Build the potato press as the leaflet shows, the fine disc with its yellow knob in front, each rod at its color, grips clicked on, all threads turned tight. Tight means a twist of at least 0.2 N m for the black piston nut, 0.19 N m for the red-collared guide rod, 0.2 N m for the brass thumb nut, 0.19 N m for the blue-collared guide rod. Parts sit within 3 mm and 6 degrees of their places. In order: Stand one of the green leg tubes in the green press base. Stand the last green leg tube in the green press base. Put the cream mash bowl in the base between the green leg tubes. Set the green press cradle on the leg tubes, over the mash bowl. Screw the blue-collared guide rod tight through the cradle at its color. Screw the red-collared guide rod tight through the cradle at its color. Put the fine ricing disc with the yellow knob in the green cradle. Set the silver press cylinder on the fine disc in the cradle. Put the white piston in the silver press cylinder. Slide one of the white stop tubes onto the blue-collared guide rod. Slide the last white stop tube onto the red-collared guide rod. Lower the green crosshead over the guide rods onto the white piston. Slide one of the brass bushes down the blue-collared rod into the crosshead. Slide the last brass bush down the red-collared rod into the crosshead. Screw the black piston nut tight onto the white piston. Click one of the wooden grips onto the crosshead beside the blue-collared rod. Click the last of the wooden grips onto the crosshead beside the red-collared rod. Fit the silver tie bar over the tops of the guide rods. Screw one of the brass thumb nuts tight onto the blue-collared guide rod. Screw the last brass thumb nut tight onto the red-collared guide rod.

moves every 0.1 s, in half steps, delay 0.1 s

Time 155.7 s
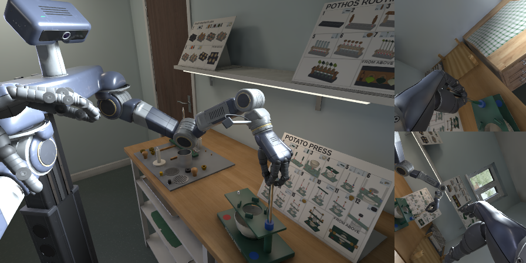C521 R452532327570571511548442566096t515488623i521606624m504606625r487607622l472604602e398585305 L546597398500600501453499588000t518459624i524450624m506441625r491459557l479459551e486584465

L498498499498408499500t500501500i500498500m500498500l500501501
L500498500499388497500t500502500i500496500m500497500
L503498499499384497500t497498499i500497501m500501499r499501508l500501507
L502496501501384498500t498491497i499501500m500505498r499500506l501500506
L501496503500384500500t499484494i499506498m500508497r500499502l501499502
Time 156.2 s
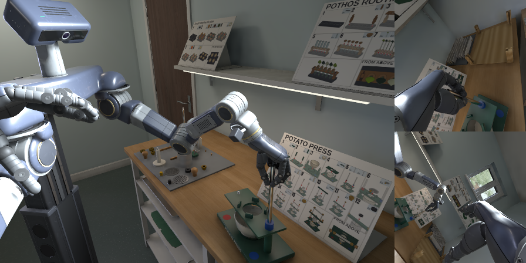C521 R452533326570571511548442566096t515488623i521606624m504606625r487607622l472604602e398585305 L546597397499600500400499507003t516461624i523448624m506439624r490460564l479461558e483586455

L503496505501386498500t501482493i498507497m500508497r500500497l501499497e493438420
L500496506501432498500r500500497
L498500508501520498500t502484494i499503499r500500497l500500498
L499500508500588500500t503483494i499504499m499509497r500499497l500500498
L499500510498614499500i499505498l500500498
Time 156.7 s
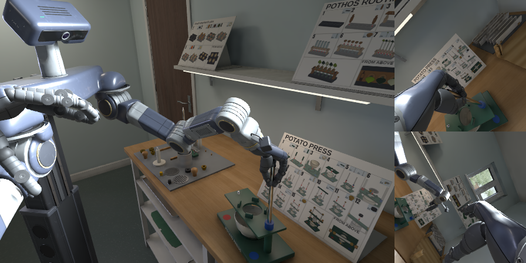C521 R452533326570571511548442566096t515488623i521606624m504606625r487607622l472604602e398585305 L546597397499600501401499486000t517459624i523450624m506440624r490459559l479460554e482584452

L499502508498618499500m500507497r500499497l500499498e507534574
L500502506500618500500t498485494i498507497l500499498
L501502504498618499500
L501500504496616499500i498508497r499499499l500499499
L501500504496600499500
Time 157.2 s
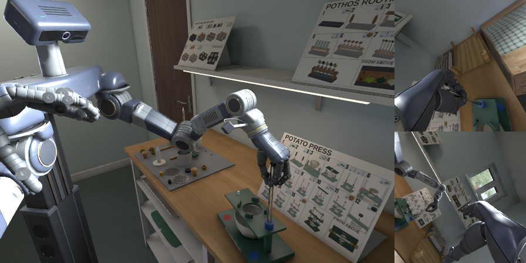C521 R452532326570571511548442566096t515488623i521606624m504606625r487607622l472604602e398585305 L546597398499600502443498582000t519459624i523449625m506440624r490458557l478459551e485585465

L501500503496558499500
hold
hold
hold
L500500500499454497500t498490496i499505498m500504499
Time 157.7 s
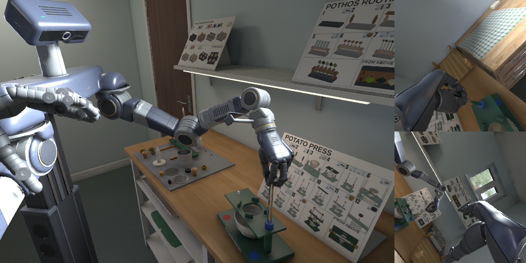C521 R452532326570571511548442566096t515488623i521606624m504606625r487607622l472604602e398585305 L546597398500600501465499594000t519459624i523449625m506441624r489457556l478458551e487582464

L500498500499408497500t499498499i500501499m500501499
L500498500499390497500t501501500i500498500m500499500
L501498498498386499500t498501500i500500501m500499500r501502510l501503509
L503496499499384497500t498495498i500498501m500502499r501502509l501503508
L502496501501384498500t499487495i499502499m500506498r500501505l501501504
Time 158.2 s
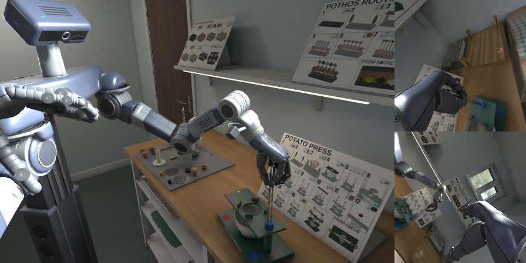C521 R452533326570571511548442566096t515488623i521606624m504606625r487607622l472604602e397585305 L546597397499600500402499520002t516462624i523450624m506438625r490460564l479461558e483587458

L501496504501386498500t501481493i498505498m500509497r500500497l501499498e496448427
L501494504501394498500t503481493r500500497
L500496506501464498500t503483493i499504498r500500497l500500498
L499500508501554498500r500500497l500500498
L499500510498602499500i499504498m499510496l500500498
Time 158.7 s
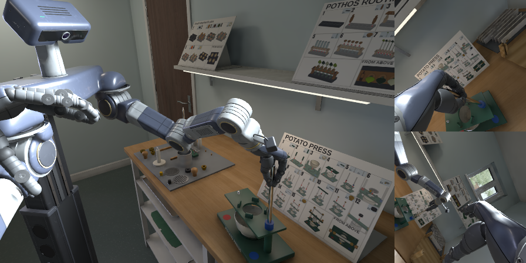C521 R452533325570571511548442566096t515488623i521606624m504606625r487607622l472604602e398585305 L546597397499600501406499466000t516459624i522452624m506439625r490459561l479460555e482578446

L499500510498616499500r500499497l500499498
L500500506498618499500
L500500506500618500500t500484494i499506498m500508497r500499498l500499498e510506554
L501500504498616499500
L501500503496614499500m500507497
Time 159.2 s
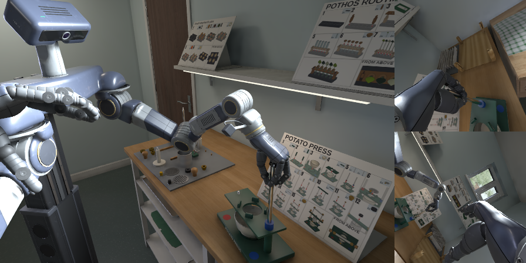C521 R452532326570571511548442566096t515488623i521606624m504606625r487607622l472604602e398585305 L546597398499600502433498574000t518459624i524450625m505441625r490458557l478459552e485586465

L501498503496556499500t500492498i499503499m500503499
L500498500496464499500t500500499i499499500m500499500r500500501l500500501
L501498498499406497500t500501500i500498500m500498500
L501498498499388497500t500502499i500496500m500497500
L502498501498384499500t498498500i500499501m501501500r500501508l501502507
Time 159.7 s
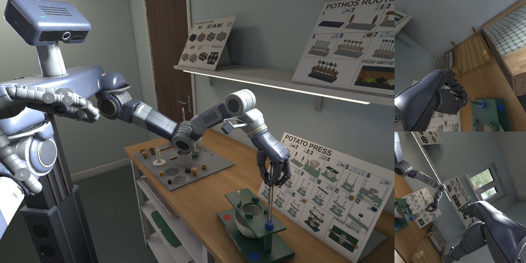C521 R451533326570571511548442566096t515488623i521606624m504606625r487607622l472604602e397585305 L546597398499600501413499549003t517461624i524449624m505438625r491459558l478459553e484588463

L502496501498384499500t499490497i499503499m501505498r500501506l501502505
L501496503501384498500t500484494i498508497m500509497r499500502l500500501
L501498504501386498500t501482493r499500497l500500498e493440420
L501496504501432498500t502482493m499508497l501499498
L500498506501522498500r500500497l501499498
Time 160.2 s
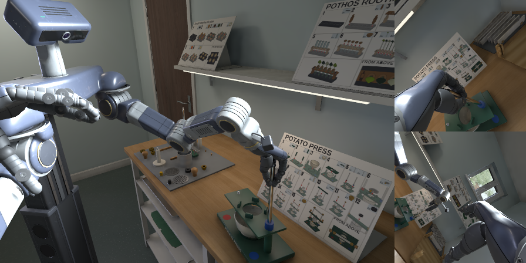C521 R452533326570571511548442566096t515488623i521606624m504606625r487607622l472604602e398585305 L546597397499600500410499457000t515459624i523452623m506439625r490460561l479460555e482578445

L499500508500588500500t503483493i499503499m500509496l501499498
L499502510498612499500i500501500r500499497l500500498
L499502508498618499500i499504499r500499497l500500498e507534574
L500500506498618499500
L501500504498618499500t499485494i498506497m500507497r500499498l500499498
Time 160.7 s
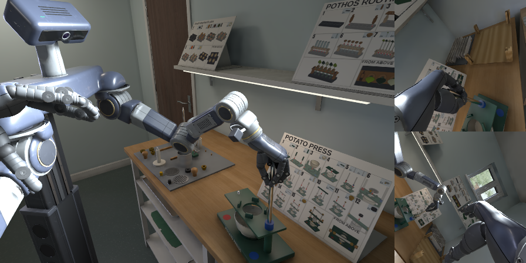C521 R451532327570571511548442566096t515488623i521606624m504606625r487607622l472604602e398585305 L546597398499600501413499550000t518459624i523451624m505440625r490459557l479459552e484587463

L501500503498616499500
L501500503496586499500t499490496i499504498m500505498
L500498500497502497500t500497499i500501500m500501500r500500501l500501501
L501498498499426497500t501501500i500499500m500499500
L501498498497392497500t500502500i500497501m500497500
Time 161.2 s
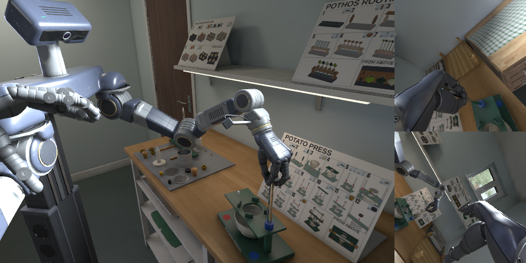C521 R452533326570571511548442566096t515488623i521606624m504606625r487607622l472604602e398585305 L546597398499600502432498573000t517461624i523452624m505440625r490458557l478459552e485586465

L500496500497384497500t498501500m501499500r500502509l501501508
L502496501499384497500t498493498i500499501m501504499r500502508l501501507
L504496501501384498500t500486496i499503499m500508498r500500503l501500503e497460434
L503498503501386498500t501482493i498506497m500509496r500500497l501500498
L501496504501404498500t502482493i499505498r500500497
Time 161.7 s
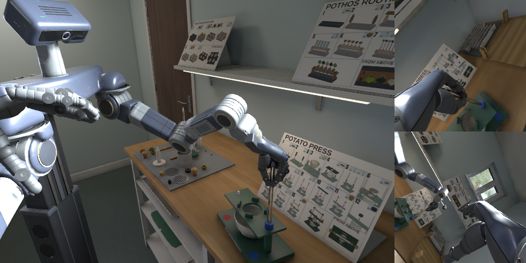C521 R452533326570571511548442566096t515488623i521606624m504606625r487607622l472604602e398585305 L546597397499600500404499472000t515460624i522453624m506440625r490460563l479460557e483581449

L500498506501484498500r500500497l500500498
L498500508498568499500m499509497r500500497l500500498
L497500510498606499500t503483494l500500498
L499502508500616500500t502483493r500499497l500499498e509538576
L500502506500618500500
